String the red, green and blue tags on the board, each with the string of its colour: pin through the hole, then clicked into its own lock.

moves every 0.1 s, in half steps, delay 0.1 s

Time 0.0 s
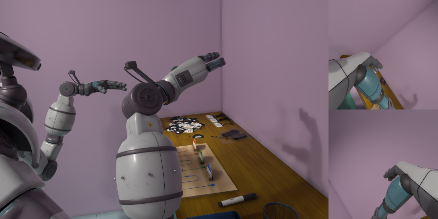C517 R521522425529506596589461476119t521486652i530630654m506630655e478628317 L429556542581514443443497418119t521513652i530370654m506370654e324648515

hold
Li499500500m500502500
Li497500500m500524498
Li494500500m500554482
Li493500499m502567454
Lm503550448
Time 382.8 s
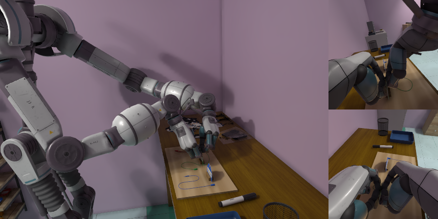C517 R528620472542585532504534406000t524550633i529565635m509554583e408585419 L532622472468591473472518594000t524452633i528435636m509445580e454551569

Li500502499m500501504
Rm500501498 Lt500499499m500501505
Li500501499m500500504
Lm500500504
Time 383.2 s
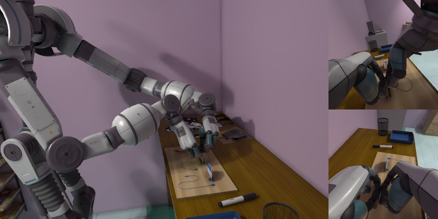C517 R528620473542585532504534406000t524550633i529565635m509554580e408585419 L532622472468591473472518594000t524452633i528435636m509446584e454551569

Rm500501499 Lm500500503
R500500500 Lm500500503
R497500499t501509495i501490494m500501499
R493500499t501508496i501491495
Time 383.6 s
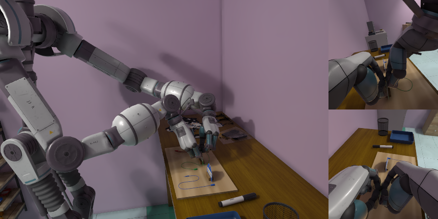C517 R528620473542585532504534406000t524550633i529565635m509555579e408585419 L532622472468591473472518594000t524453633i528435635m509446588e454551569

R491500500t501505498i501494497 Lm500500501
Rt501504498i501496498 Lt500499500
R496502500 Lm500500501
Ri501495497
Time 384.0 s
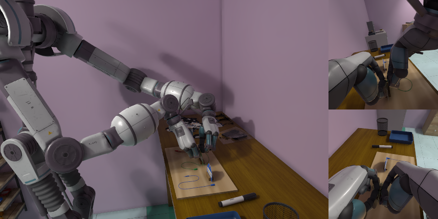C517 R526620472542585532504534406000t524550633i528565636m509556578e407585419 L532622472468591473472518594000t524453633i528435635m509446589e454552569

hold
hold
hold
hold
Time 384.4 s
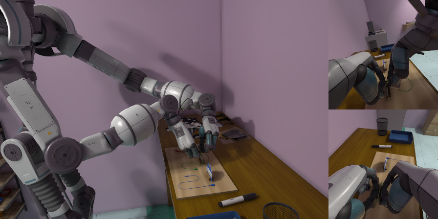C517 R526620472542585532504534406000t524550633i528565636m509556578e406585418 L532622472468591473472518594000t524453633i528435635m509446590e454551569

Lt501500500i500499500m500500501
R500498500 Lt500503500i499494500m500500502
Lt501506500i499490500m500500503
Lt500507500i499490500
hold
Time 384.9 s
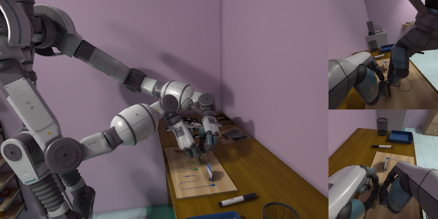C517 R526620472542585532504534406000t524550633i528565636m509556578e407585418 L532622472468591473472518594000t524454633i527432635m509446591e454552569

Lt500502500
hold
hold
R496500500
R488502499 L500498500
